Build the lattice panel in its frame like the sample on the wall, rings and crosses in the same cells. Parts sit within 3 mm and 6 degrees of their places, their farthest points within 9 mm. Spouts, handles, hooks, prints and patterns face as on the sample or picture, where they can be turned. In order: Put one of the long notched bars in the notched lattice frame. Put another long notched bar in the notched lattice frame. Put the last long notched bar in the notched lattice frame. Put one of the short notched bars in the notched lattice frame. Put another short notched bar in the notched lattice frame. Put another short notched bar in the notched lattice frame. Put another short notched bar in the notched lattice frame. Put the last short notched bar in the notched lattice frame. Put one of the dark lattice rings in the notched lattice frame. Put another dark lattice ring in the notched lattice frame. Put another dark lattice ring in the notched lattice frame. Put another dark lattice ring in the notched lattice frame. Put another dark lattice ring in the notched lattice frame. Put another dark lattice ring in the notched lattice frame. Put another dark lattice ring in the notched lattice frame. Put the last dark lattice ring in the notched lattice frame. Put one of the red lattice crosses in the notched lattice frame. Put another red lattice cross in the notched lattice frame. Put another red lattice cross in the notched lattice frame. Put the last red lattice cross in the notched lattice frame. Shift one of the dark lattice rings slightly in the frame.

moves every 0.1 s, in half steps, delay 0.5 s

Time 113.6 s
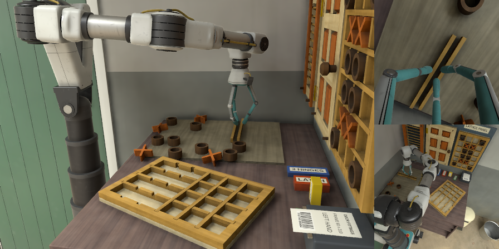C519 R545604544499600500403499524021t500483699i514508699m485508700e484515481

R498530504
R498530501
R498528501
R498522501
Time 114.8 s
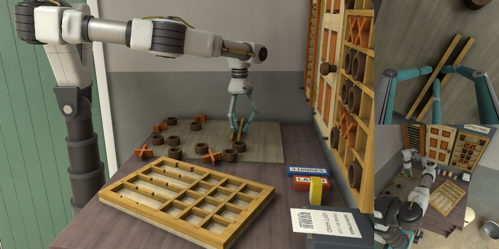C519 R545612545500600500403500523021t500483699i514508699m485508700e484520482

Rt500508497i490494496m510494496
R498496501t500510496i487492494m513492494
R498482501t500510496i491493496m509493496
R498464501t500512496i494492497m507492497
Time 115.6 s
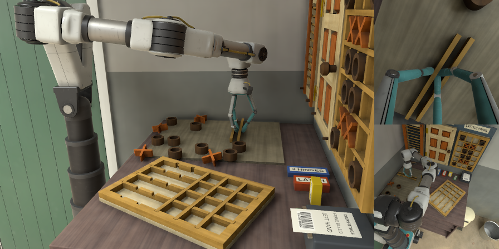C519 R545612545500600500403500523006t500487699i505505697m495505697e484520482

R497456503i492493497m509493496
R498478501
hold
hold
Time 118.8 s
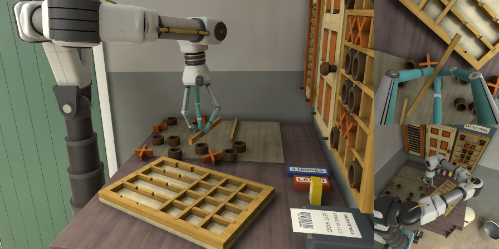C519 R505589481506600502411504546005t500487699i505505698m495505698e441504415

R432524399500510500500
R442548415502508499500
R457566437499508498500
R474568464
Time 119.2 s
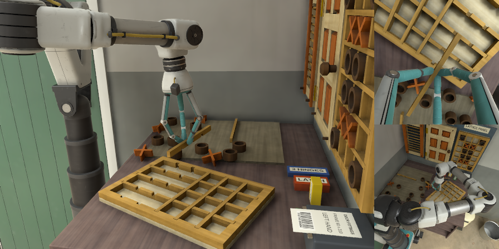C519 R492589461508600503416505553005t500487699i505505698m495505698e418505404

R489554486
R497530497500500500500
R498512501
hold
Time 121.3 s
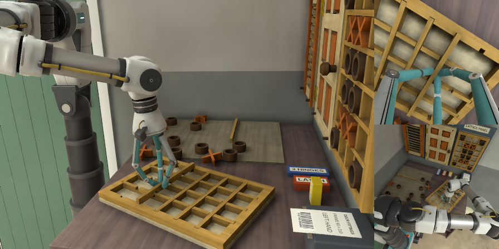C519 R477608438510600502420506560005t500487699i505505698m495505698e394509400

R498500501t500498500i502501500m498501500
R498500501
R498496501t500498500i502501500m498501500
R500484503498500501500t500496500i507503501m493503501
R501470504500500503500t500498500i507503501m492503501
R511464514498500510500t500499500i507502501
R523468525496500514500t500501501i500498501m501498501
R531480529496500514500t500503501
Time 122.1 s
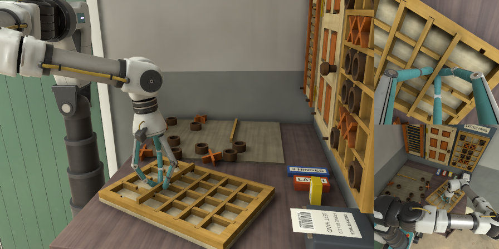C519 R477609438509600502420506560010t500484699i507507698m493507698e394509400

R530492527496500511500t500504500m504497500
R515496519t500506500i496498500m505497500
R506498511500500503500t500506500i496498500m505497500
Rt500505500i496498500m504497500
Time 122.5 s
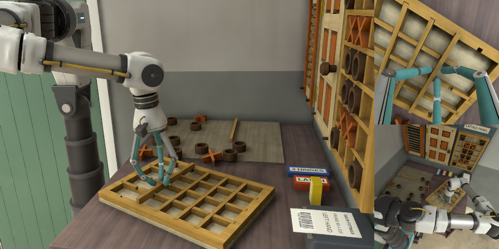C519 R477605438507600502420505560022t500482699i514509699m486510699e395508400

Rt500505500i496498500m505497500
Rt500505500i496498500m505497500
Rt500505500i496497500
R497502503t500505500i496497500
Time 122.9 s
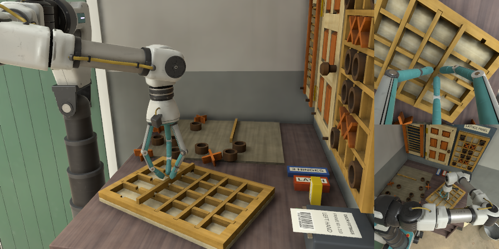C519 R482603443500600499420500560014t500486699i512507699m490506700e406509401

R496506501t500503499i497498499m505497498
R496510501t500506497i493496497m508495496
R498510501t500506497
R498512501m508495497
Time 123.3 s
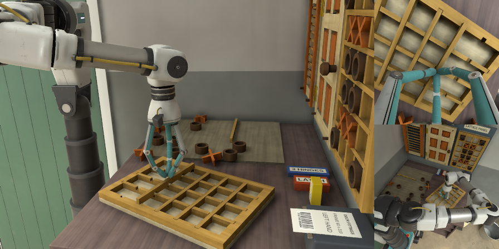C519 R482603443499600500420500560001t500493700i507504700m495503700e407509402

R500512503
R500514503
R500514503
R497516503
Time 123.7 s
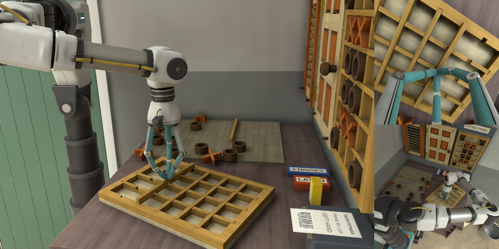C519 R482605443500600500420500560000t500494700i506503700m496503700e407509402

R497518503
R498518501
R498518501m506496498
R498518501t500505498i494497498
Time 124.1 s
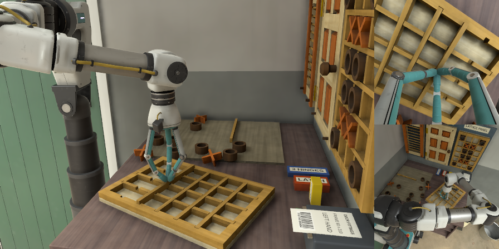C519 R482606443500600500420500560000t500495699i506503700m496503700e407510402

R498522501
R497526500500498500500m506497498
R497532500t500504499
R497536500500500500500m505497499
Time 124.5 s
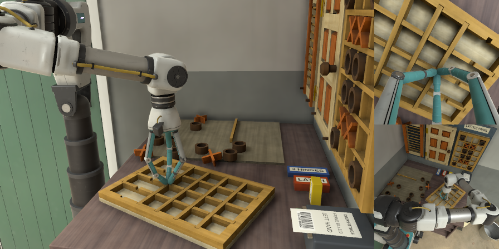C519 R482609443500600500420500560000t500495699i506503699m497503699e408511402

R497540500t500507498i490495498m509495498
R502500499t500515494i480490493m518489493
R500500500t500521491i473485488m526485488
Rm526485487
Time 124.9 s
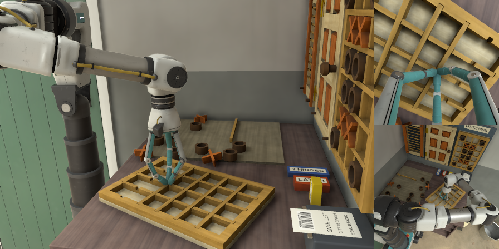C519 R482609443500600500420500560000t500495699i507503698m497503698e408511402

hold
Rt500521491i474486487m526483486
hold
R496496501t500519492i476487488m524485488
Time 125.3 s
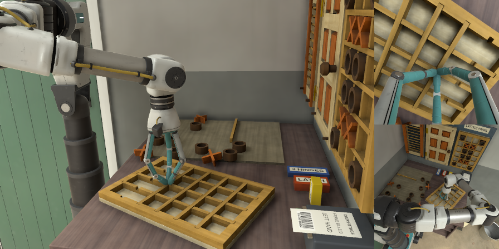C519 R482609443501600500420501560000t500495699i506502698m497502698e407511402

R496482501t500510497i486493495m513491495
R499462508t500507497i490495496m510494496
R509436524500498500500t500498499i498499498m501499498
R522428547500496500500t500487500i508505500m490505500
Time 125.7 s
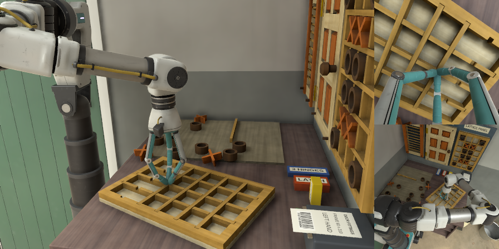C519 R482609443500600500420500560000t500496698i505502699m498503699e407511402

R540438576500492500500t500483501i513508501m485509501
R550458598500490500500m486508501
R558478610500488500500m493504500e604500534
R558490615500488500500t500499500e607500540
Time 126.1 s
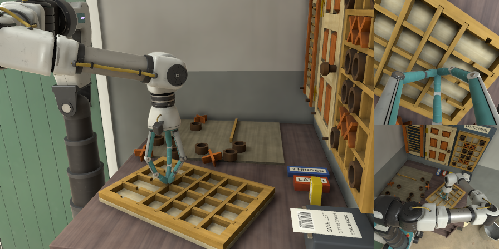C519 R482607443500600500420500560000t500496699i506502699m497503699e407510402

R558496615500488500500t500501500
R558498615500488500500m500499500
R561498615499486498500i499500500
R561498615500486497500t500501500
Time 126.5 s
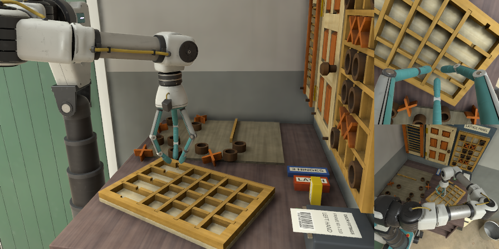C519 R488596454500600500417500556027t500479699i517509700m484511700e416509404

R560498616502484499500
R558498615502484499500
R558498615500484500500e585504583
R560498613499486498500e579498586
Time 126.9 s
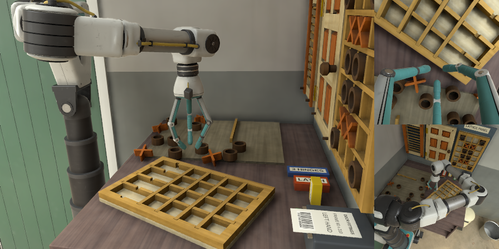C519 R499595474500600500413500550030t500479700i519510700m482512699e437510413

R558496615500486497500
R558498615500486497500
R558496615502486499500
R560500613500486500500
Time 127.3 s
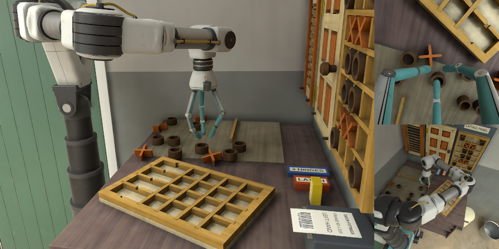C519 R510595494500600500409500542029t500480700i518510700m482511699e455512426

R560502613500488500500
R556510609500490497500
R549524596500492497500
R537538575500494497500
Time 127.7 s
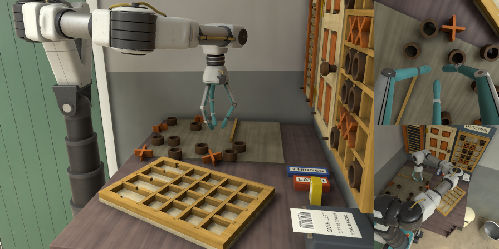C519 R521595514500600500406500533029t500480700i518510700m482511699e469512443

R521544545500496497500
R509538521
R501522504500498497500
hold
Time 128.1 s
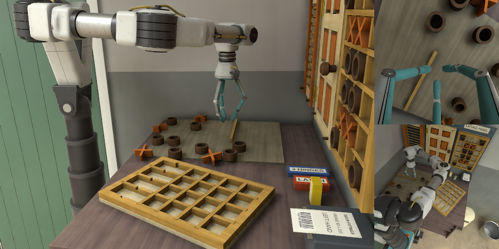C519 R533596534499600500403499526029t500480700i518510700m482511699e480513464

hold
hold
R498510504
R499522506
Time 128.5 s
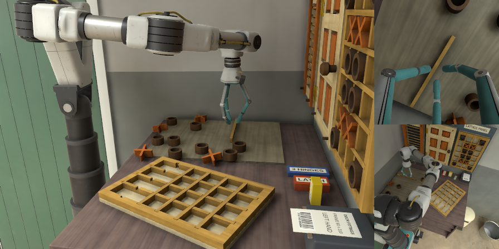C519 R538603544500600500403500523029t500480700i518510700m482511699e482517475

R499532506501500502500
R498532504
R497530503
R497524503
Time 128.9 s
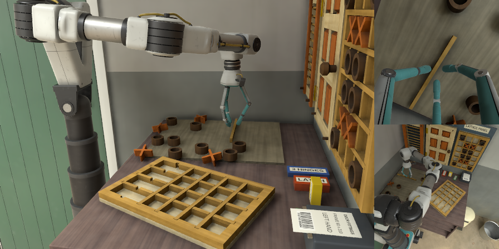C519 R538604544501600500402501522029t500480700i518510700m482511699e482518475

R500514503
hold
R498500501
Rt500503500i497498500m502499500
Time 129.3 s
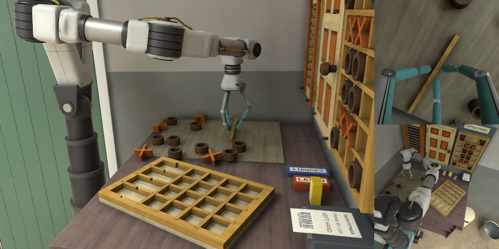C519 R538608544500600500402500522029t500480700i518510700m482511699e482521476

Rt500505500i495497500m507496500
Rt500505500i495497500m508495500
Rt500505500i495497500m504497500
Rt500501500i498499500
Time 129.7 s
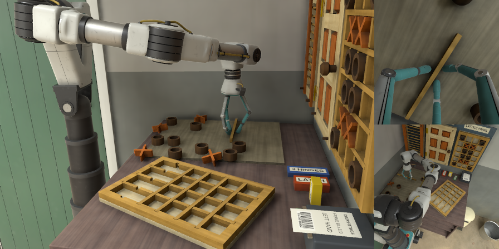C519 R538613544500600501402500522029t500480700i518510700m482511699e482523477

Rt500505499i493496498m506497498
Rt500509497i489493495m511493496
Rt500511496i486492494m513492495
R498494501t500511496i491493496m508493496
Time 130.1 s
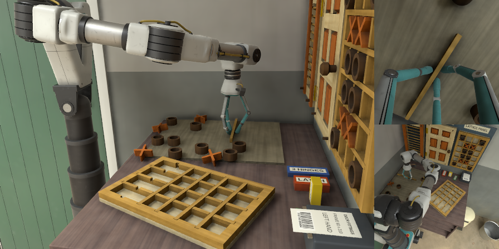C519 R538613544500600501402500522018t500484700i513508700m487508699e482523477

R498482501t500513496i493492497m507493497
R498464501t500512496i494492497m507492497
R498440504t500511496i494491497
R498422504
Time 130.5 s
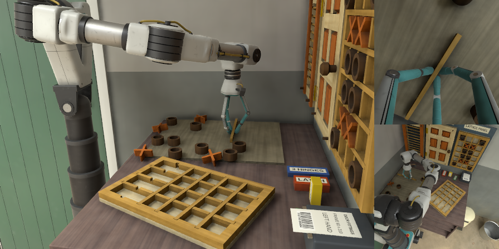C519 R538613544500600501402500522009t500487699i508506699m493506698e482523477

R497422503i495491497m506491496
R497432503i491493496m509493496
R497458503
R500478503
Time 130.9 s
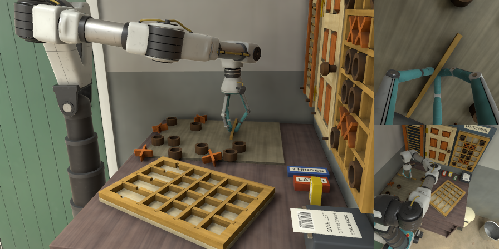C519 R538610544500600501402500522006t500488699i505505698m494505698e482521476

hold
hold
hold
R488482492
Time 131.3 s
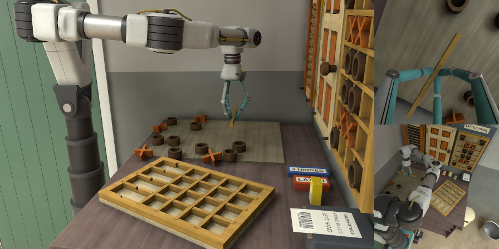C519 R538598544500600501402500522005t500487699i505505698m495505698e483515474

R480468478499502498500
R461464452499506498500
R444470427499508498500
R430482410500510500500
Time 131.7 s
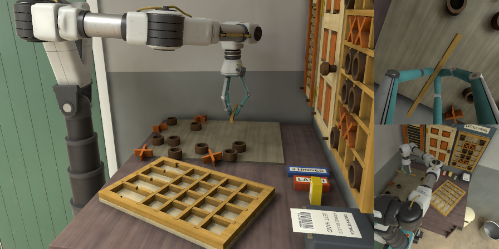C519 R538595544500600501403500522005t500488699i505505698m495505698e483514474

R424490402502510499500
R422496399502510499500
R422496399502512499500
R422498399500512500500
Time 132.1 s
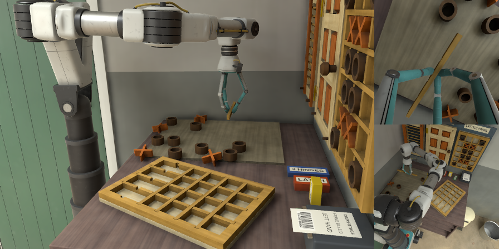C519 R535591541501600500403501523005t500488699i505505698m495505698e481511469

R422498399500514500500
R420498400499514498500
R420498400499514498500
R420498400502514499500
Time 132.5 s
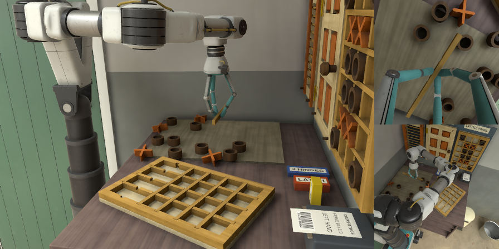C519 R521589521503600501405502530005t500488699i505505698m495505698e473510448

R422498399502514499500
R422498399502514499500
R423496400499514498500
R423496400499514498500
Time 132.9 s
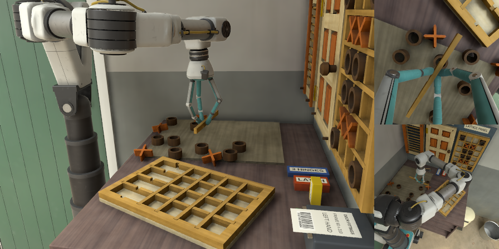C519 R507589502504600501408504538005t500488699i505505698m495505698e458510429

R423498400502514499500
R422500399502514499500
R422502399502512499500
R424512402500510500500
